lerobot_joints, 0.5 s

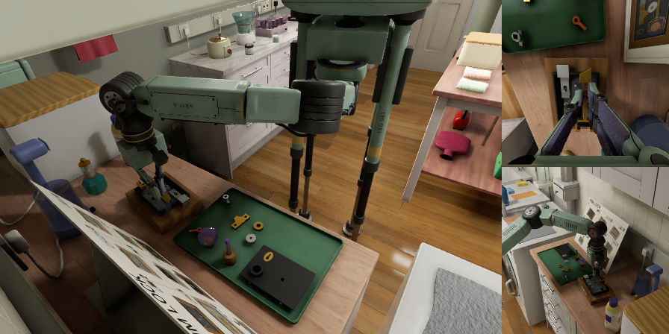R joints -6 111 90 85 69 92 -148, 660 -349 86, 0 0 -100, 92 -38 0, 6. Torso joints 553. Base. Camera 1054 85 549, -72 -33 -61, -38 93 -6
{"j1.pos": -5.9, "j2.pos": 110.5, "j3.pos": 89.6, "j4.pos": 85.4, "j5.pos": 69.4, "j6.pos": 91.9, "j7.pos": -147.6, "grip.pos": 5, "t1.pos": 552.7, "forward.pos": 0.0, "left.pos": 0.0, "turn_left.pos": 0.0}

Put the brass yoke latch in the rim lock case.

{"j1.pos": -6.0, "j2.pos": 110.1, "j3.pos": 90.0, "j4.pos": 85.9, "j5.pos": 69.8, "j6.pos": 91.3, "j7.pos": -147.7, "grip.pos": 0, "t1.pos": 552.8, "forward.pos": -0.1, "left.pos": 0.2, "turn_left.pos": 0.0}
